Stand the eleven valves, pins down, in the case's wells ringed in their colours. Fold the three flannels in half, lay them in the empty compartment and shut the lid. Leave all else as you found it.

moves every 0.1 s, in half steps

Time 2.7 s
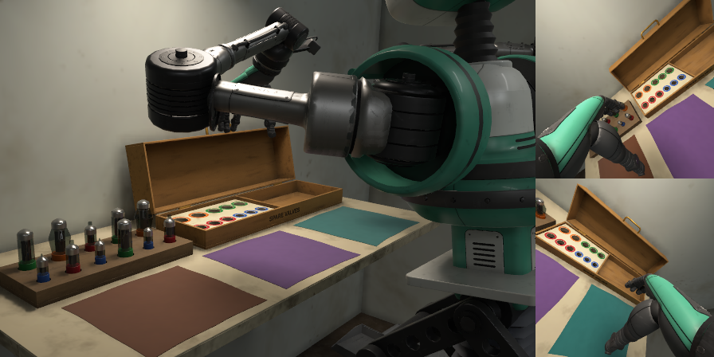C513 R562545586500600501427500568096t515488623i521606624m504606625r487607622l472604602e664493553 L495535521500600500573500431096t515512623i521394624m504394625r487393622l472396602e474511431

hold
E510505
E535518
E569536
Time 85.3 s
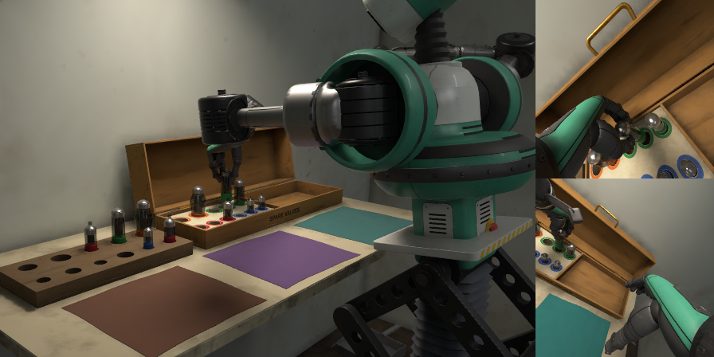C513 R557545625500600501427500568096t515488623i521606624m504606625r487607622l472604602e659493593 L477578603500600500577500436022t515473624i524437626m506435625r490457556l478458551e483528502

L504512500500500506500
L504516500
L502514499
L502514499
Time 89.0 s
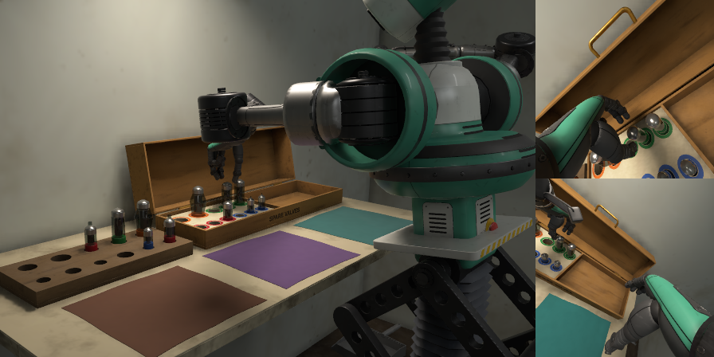C513 R557545625500600500427500568096t515488623i521606624m504606625r487607622l472604602e659492593 L477575603499600500577501436044t515483624i524424626m506424625r490460566l479461560e483527502

L463442453499500498500
L444468430
L434488419
L429500413499500498500e460500410
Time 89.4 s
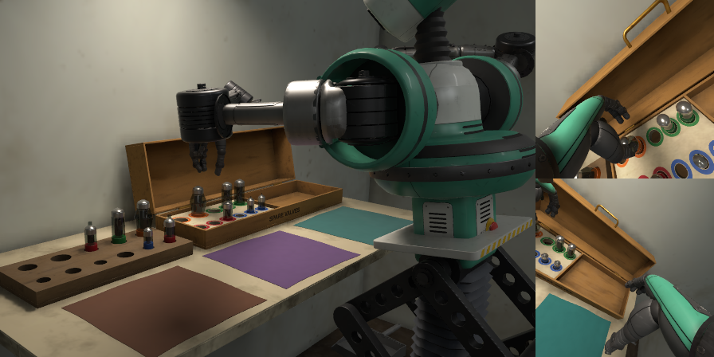C513 R557545625500600500427500568096t515488623i521606624m504606625r487607622l472604602e659492593 L465569588499600500577500436044t515483624i524424626m506424625r490460566l479461560e475525489

L430500410e466496410
L430498410e475498409
L430498410e482498412
L430500410
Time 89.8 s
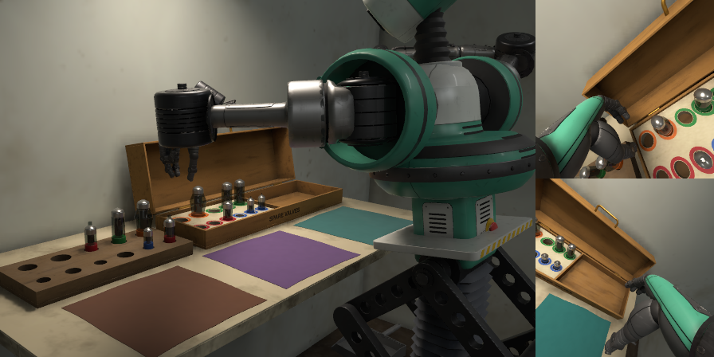C513 R557545625500600500427500568096t515488623i521606624m504606625r487607622l472604602e659493593 L450569569500600500576500436044t515483624i524424626m506424625r490460566l479461560e469525470

L430500410
L428500411
L429500413
L430500412e507492428
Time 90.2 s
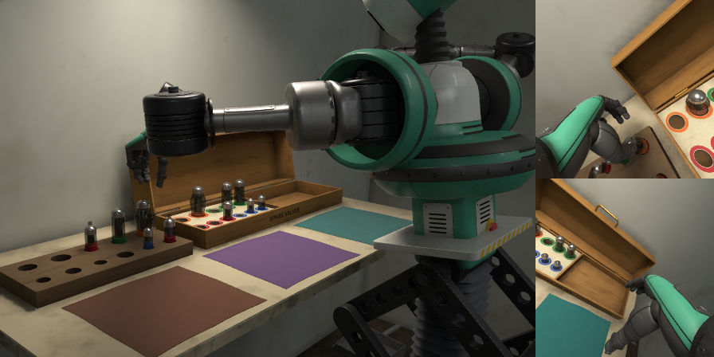C513 R557545625500600500427500568096t515488623i521606624m504606625r487607622l472604602e659493593 L435569551500600500576500436044t515483624i524424626m506424625r490460566l479461560e468525452

L430498410
L430498410
L430500410
L430502412498500501500
